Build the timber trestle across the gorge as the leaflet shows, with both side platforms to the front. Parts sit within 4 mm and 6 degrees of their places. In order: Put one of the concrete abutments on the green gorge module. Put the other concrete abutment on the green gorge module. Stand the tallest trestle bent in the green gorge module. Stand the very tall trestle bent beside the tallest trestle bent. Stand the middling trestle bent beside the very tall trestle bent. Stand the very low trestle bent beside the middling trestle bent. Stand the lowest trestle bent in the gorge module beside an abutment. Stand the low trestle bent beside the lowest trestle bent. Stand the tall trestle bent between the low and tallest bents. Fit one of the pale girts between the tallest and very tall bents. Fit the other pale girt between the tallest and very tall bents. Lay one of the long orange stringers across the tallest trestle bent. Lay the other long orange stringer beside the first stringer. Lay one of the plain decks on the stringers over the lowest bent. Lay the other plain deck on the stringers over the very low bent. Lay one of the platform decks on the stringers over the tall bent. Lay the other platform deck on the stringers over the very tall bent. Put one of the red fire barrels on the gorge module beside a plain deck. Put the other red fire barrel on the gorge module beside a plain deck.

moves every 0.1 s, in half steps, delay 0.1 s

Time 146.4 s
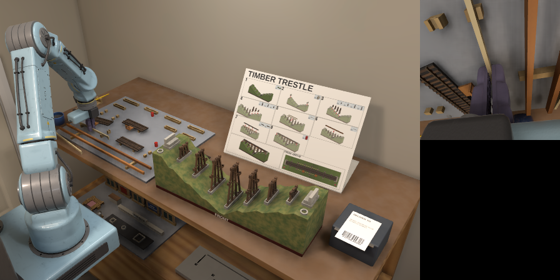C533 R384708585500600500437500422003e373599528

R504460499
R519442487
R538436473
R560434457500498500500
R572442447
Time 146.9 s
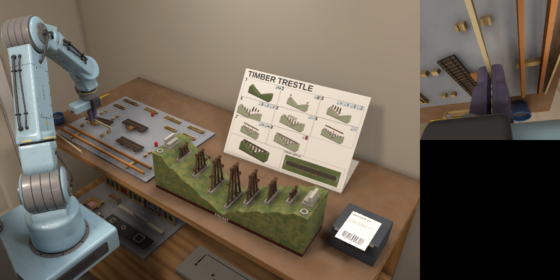C533 R390695581500600500437500422003e376593521

R579448443
R579454441
R581458441498498500500
R581460441
R581462443
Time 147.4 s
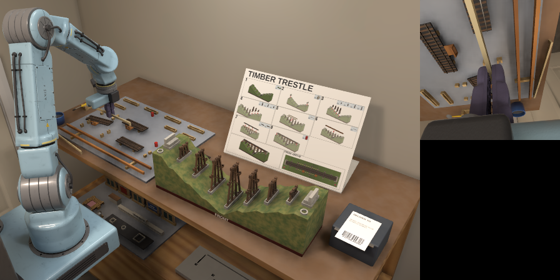C533 R411681565499600500439500421003e386583505

R583464441
R584462439
R584462439500498498500
R584462439
R581464441
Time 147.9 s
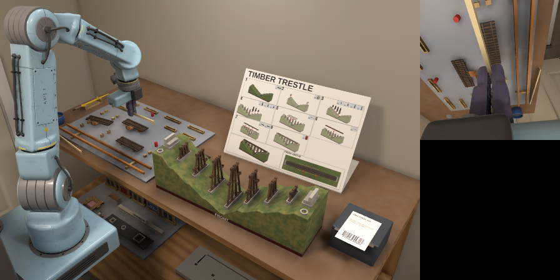C533 R434671549500600500439500420003e394578492

R581464441
R584464439
R584466439500498500500
R583468441
R584470439
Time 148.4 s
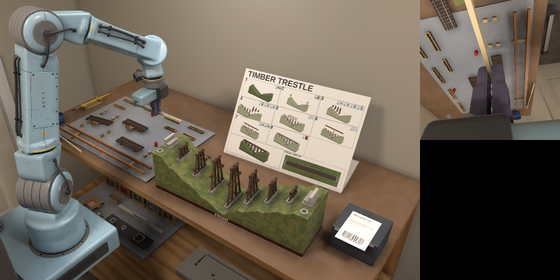C533 R457661532499600501440500420003e399577485

R584474437
R588476436
R588478438498498500500
R588484438
R586488438
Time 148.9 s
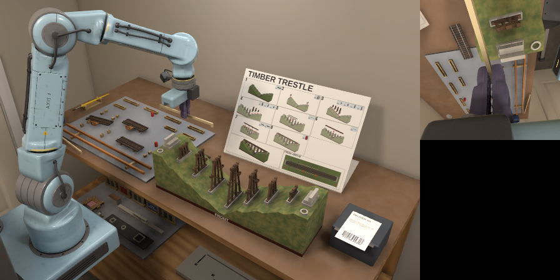C533 R481654515499600500441499419003e408578486

R589494434500500500500
R587498434
R582504439
R579510445500498500500
R559522459
